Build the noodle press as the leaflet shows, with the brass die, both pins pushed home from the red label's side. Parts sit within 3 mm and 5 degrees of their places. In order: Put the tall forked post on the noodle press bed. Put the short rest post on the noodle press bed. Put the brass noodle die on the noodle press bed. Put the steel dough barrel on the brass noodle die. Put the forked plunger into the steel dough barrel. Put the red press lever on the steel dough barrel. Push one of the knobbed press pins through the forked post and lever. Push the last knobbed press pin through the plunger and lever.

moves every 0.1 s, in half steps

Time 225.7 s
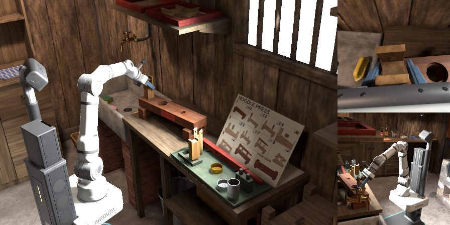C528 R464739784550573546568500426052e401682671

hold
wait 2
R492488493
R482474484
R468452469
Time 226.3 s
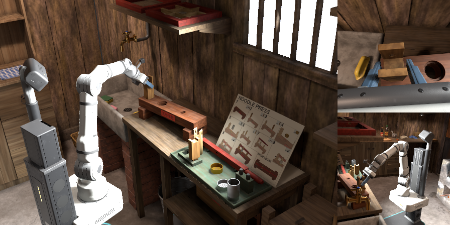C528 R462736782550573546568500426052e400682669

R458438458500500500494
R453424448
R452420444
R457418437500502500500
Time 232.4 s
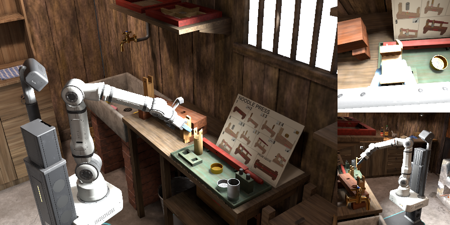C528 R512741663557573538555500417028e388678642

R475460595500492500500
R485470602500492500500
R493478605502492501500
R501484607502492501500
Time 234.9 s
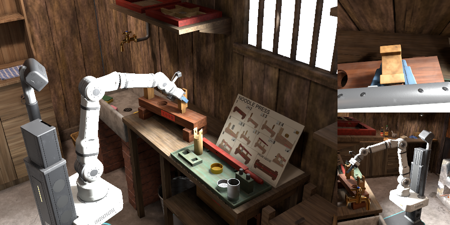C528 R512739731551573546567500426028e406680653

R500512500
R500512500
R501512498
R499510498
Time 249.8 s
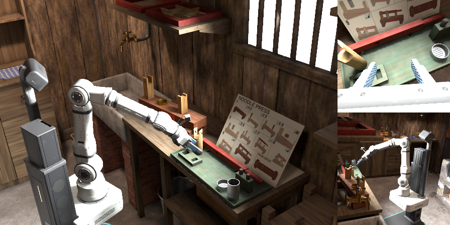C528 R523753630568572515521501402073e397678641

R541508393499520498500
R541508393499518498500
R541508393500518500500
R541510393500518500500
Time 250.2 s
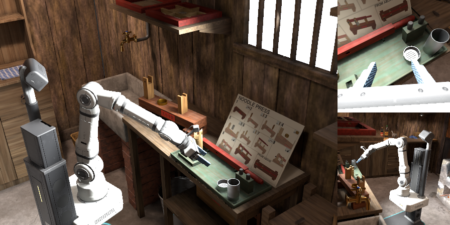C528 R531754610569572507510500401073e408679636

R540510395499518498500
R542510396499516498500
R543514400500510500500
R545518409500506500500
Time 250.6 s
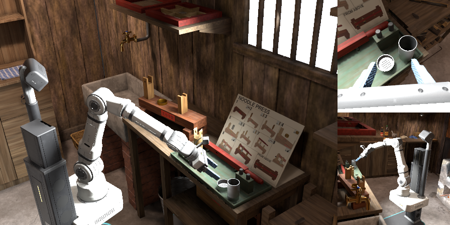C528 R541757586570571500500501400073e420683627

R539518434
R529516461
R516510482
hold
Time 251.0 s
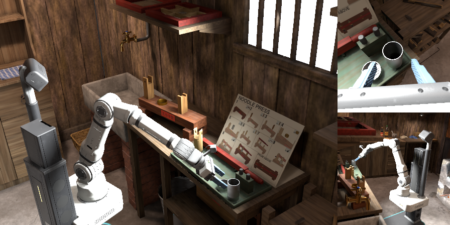C528 R546760579570571499499500400073e427687621

hold
hold
hold
hold
R516516501
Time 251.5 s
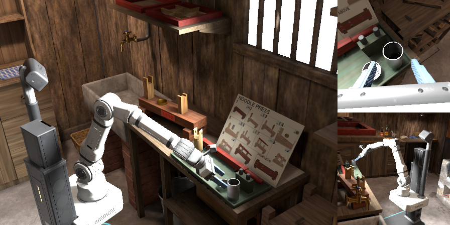C528 R546760579570571499499500400073e427687621

R535532500498502499490
R554550502
R556552500
R546546499
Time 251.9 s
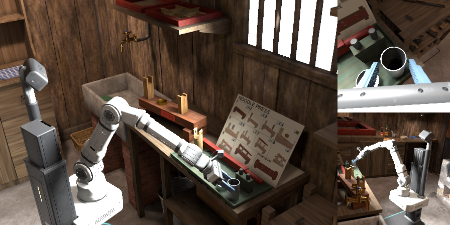C528 R555769579570571498498499400063e436692619

R532532499
R515512498500500500500
R504504499
hold
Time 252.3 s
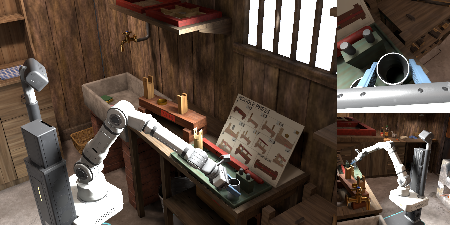C528 R560773579570571498498500400063e441695617

hold
R500500500500500500473
hold
hold
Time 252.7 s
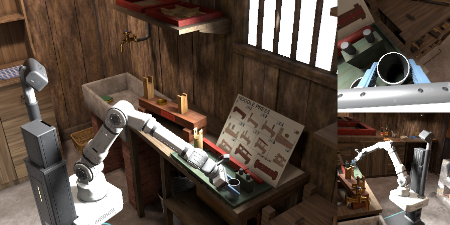C528 R559773579570571498498500400057e441695617

hold
hold
hold
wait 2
R498478501
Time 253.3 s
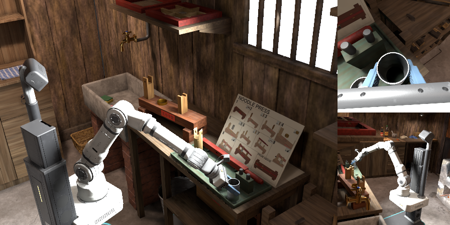C528 R559773579570571498498500400050e441695617

R492454506
R475432522500498500500
R453428538500496500500
R431436554500494500500
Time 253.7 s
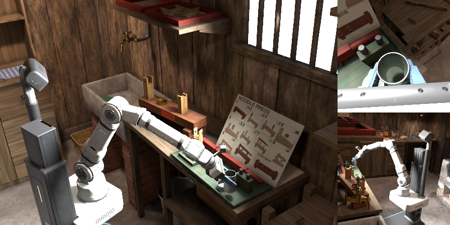C528 R555762583570571499499500400050e433690621

R419452565500490500500
R413468572500486500500
R412476576500484500500
R413482580500482500500
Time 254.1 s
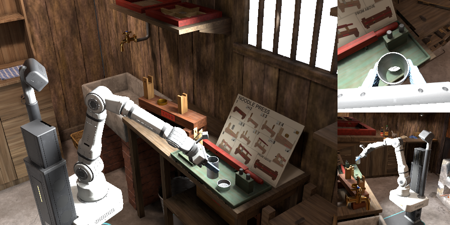C528 R537754597570571505508499400050e415682631

R417486586502482501500
R426486592502482501500
R434484599500480500500
R441486603500480500500
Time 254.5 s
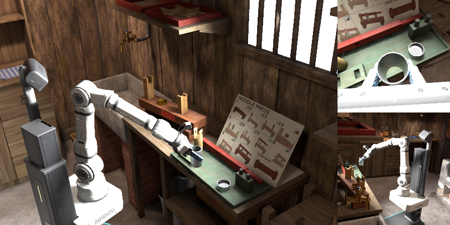C528 R523751613569571513519500402050e399678639

R446486607500482500500
R452486611501482502500
R455484612501480502500
R460484611500480500500
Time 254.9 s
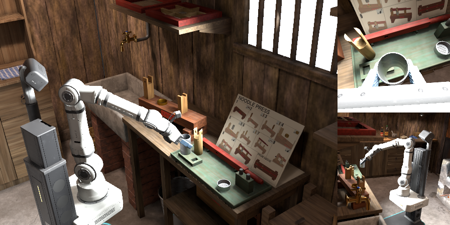C528 R511748639566571523533500406050e385678643

R461484614500482500500
R465486615502482501500
R467486613502480501500
R469486614500480500500
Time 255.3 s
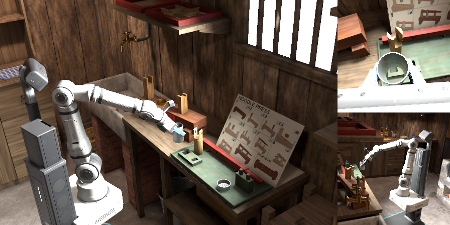C528 R504745662563571531545500411050e377678642

R471484617500482500500
R474484618502482501500
R474484618502480499500
R476484618501480498500
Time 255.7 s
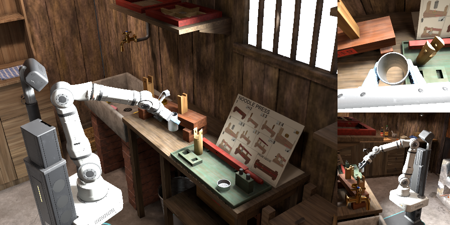C528 R499743683559571538555500416050e376679638

R476486618500482500500
R478486619502482501500
R476484618502482501500
R476484618500480500500
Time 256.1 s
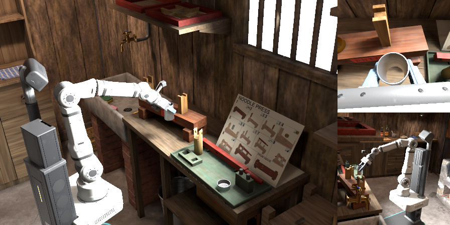C528 R494740707554571546565500424050e383678638

R476484618500480500500
R478486619502482501500
R476486618502484501500
R476488618502484501500
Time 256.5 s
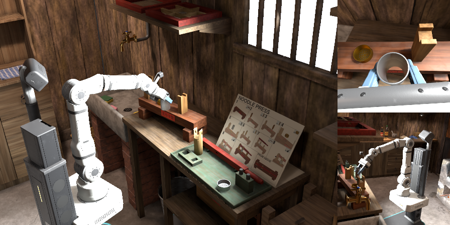C528 R488737734547571553575500434050e391678643

R477490616501488498500
R481496611501492498500
R482502601
R486510573502496501500
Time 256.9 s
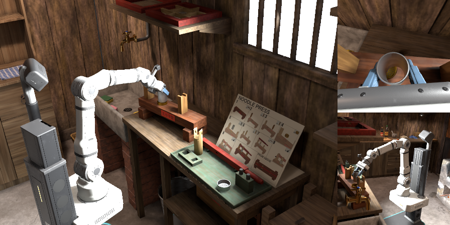C528 R484736755544571555579499438050e399679654

R490514545
R496510520
hold
hold
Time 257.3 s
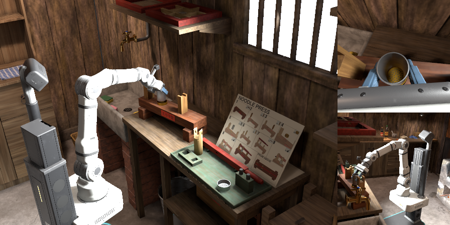C528 R482739763543571556580500439050e401679657

hold
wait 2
R504502501
R506506502498502501500
R504508501
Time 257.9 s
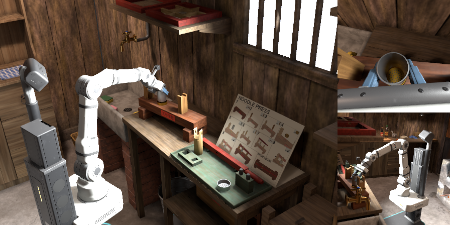C528 R483740763543571556579500439050e402680658

R500510500500500500500
R501510498
R501510498
R500510500
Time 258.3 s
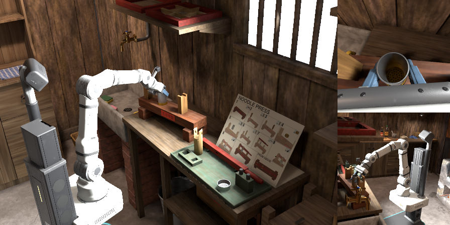C528 R483742763543571556579500439050e403680658

R498510499
R500510500
R500510500
R500510500
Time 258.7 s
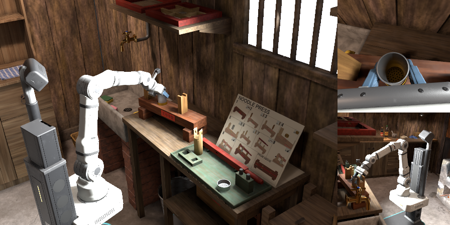C528 R483745763543571556579500439050e403680659

R498510499
R499506498
hold
hold
R500500500500500500515
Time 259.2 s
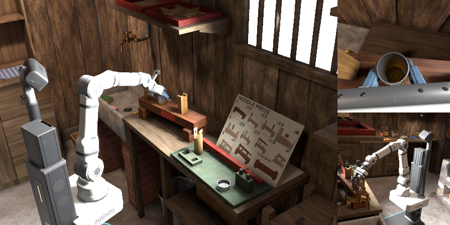C528 R483746763543571556579500439050e403680659

hold
hold
hold
hold
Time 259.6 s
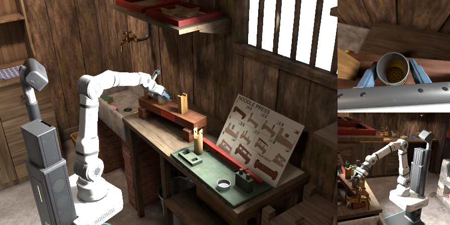C528 R483746763543571556579500439065e403680659

hold
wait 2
R492488491
R484474478
R473454458500502500500
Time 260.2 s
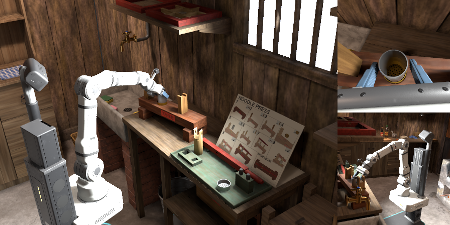C528 R481743760543571556579500439065e401679657

R471442443500504500500
R478442422499514502500
R491450405498526501500
R509468396498536501500
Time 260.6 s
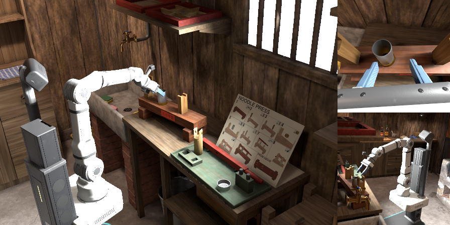C528 R477733746548571551573500432065e391678644

R524482394498540499500
R534496395498540501500
R542502398498542501500
R546510399498542501500
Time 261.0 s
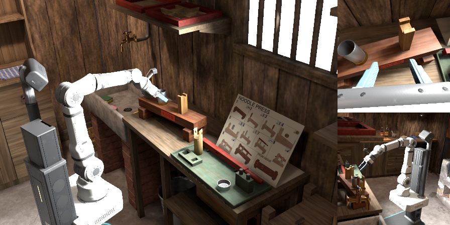C528 R485731722561572533548500412065e385678637

R549516400498542499500
R551520401498542499500
R553520403499540502500
R553522403499540502500
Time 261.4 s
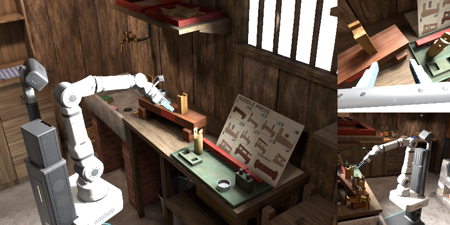C528 R495735702567573515521500402065e383678636

R551522403498542501500
R550524404498542499500
R552526405498540499500
R556528406500534500500
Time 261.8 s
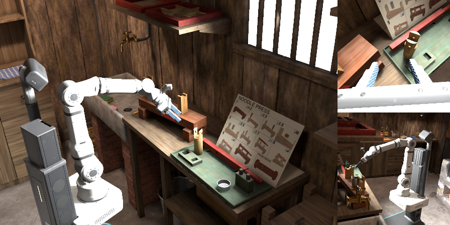C528 R504739684568573497496500400065e385678639

R557530411500528500500
R548530431
R536526459498506499500
R518516481
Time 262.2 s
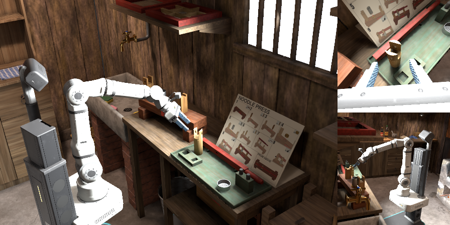C528 R514745670567573489483500401065e391678643

hold
hold
hold
R513510500
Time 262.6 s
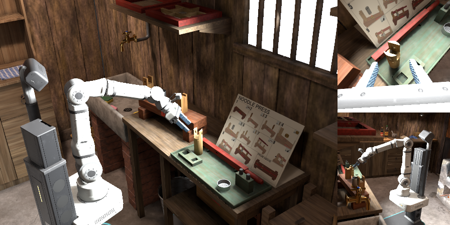C528 R514745669567573488483499401065e391678643

R523524499502500501500
R539540497502498501500
R544548494502498501491
R544546494
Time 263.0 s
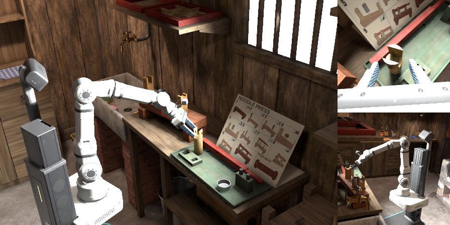C528 R522754668567574490484501401058e399678645

R537540497
R526528496
R518520495
R509508499
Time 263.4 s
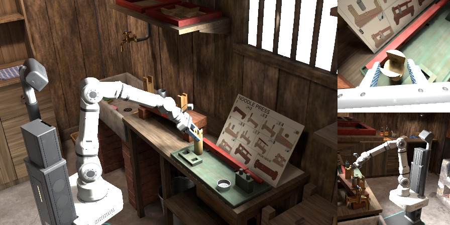C528 R528760668567574490484501401056e406679647

hold
R500500500
hold
R500500500500500500473
hold
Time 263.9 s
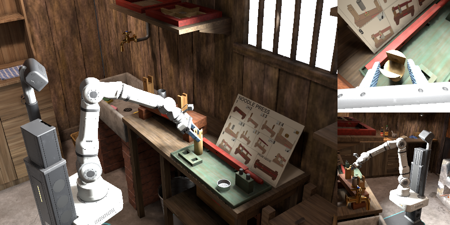C528 R528760668567574490484501401056e407679648

hold
hold
hold
hold
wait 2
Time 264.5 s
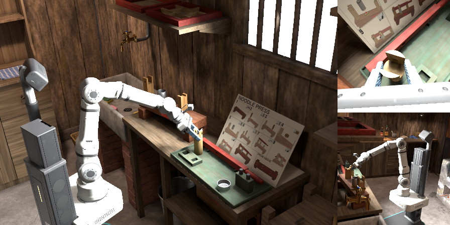C528 R528760668567574490484501401043e407679648

R497482503
R491464508
R475446526500494500500
R461440547500486500500
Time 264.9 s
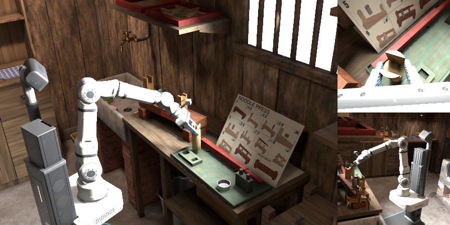C528 R526754670567574491486501401043e403679647

R448438561500478500500
R444446568500470500500
R443452570500464500500
R443456570500460500500
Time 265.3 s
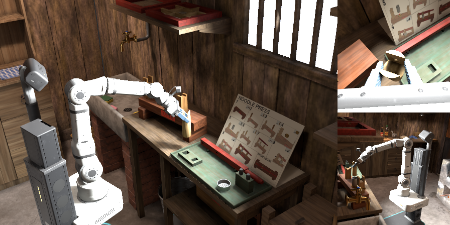C528 R514742684568574504505500400043e392678643

R443458570500460500500
R445460571500462500500
R448460574502462501500
R449458577502460501500
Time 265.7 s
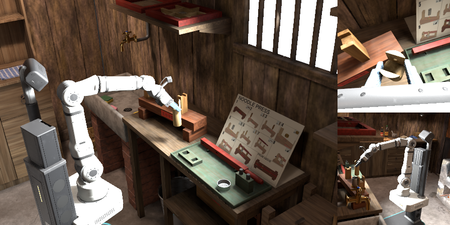C528 R503733699564573522532500405043e385678639

R451458579500460500500
R455458580500462500500
R460460584500462500500
R464460585502462501500
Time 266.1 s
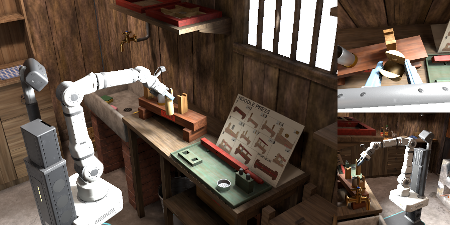C528 R492724717555574540559500420043e385678638

R467460586502462501500
R471458587500460500500
R475460589500460500500
R479462590502462501500
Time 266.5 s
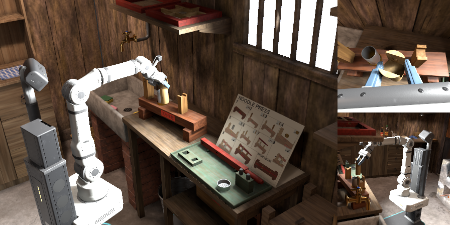C528 R486715735541574554579500439043e390678642

R482462593502464501500
R483464595500466500500
R484468593501474498500
R484476585502482499500
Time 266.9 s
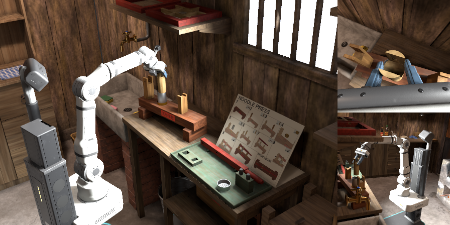C528 R483708755529574561590500457043e400679652

R490492562
R495506536
R498506514
R499502504500500500500
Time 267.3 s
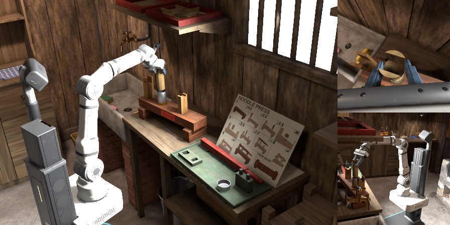C528 R481709762528573562591500459043e403680657

hold
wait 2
R501504498
R500508500499502502500
R500510500
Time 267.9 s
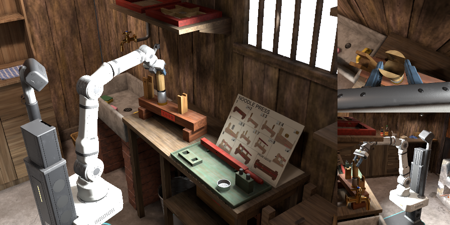C528 R482710762528573562591501459043e403680657

R500512500
R501512498
R500510500
R500510500
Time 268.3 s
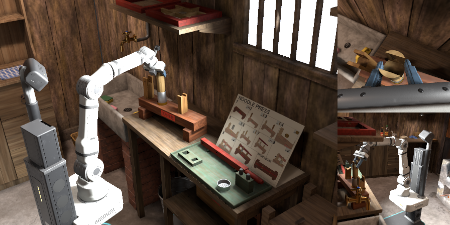C528 R482712762528574562591501458043e403680657

R500510500
R500510500
hold
R500502500
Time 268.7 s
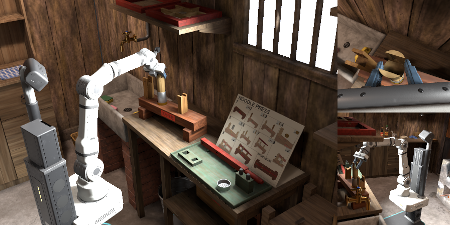C528 R482715762528574562591501458043e403680657

hold
hold
R500514500
R500530500
R500542500
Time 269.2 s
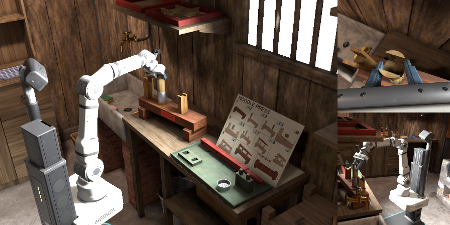C528 R482718762528574562591501458043e403680657

R498542499
R498544499
R500544500
R500540500502500501500
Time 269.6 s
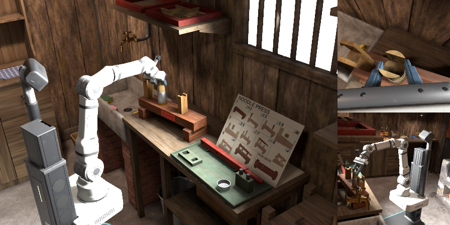C528 R482726762528574562591501458043e403680657

R500534500
R501526498
R500518500
hold
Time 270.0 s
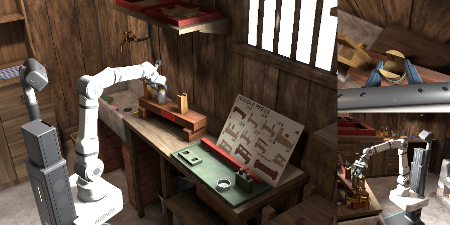C528 R482733762527573562591501458043e403680657

R500502500
hold
hold
R500502500500500500515
hold
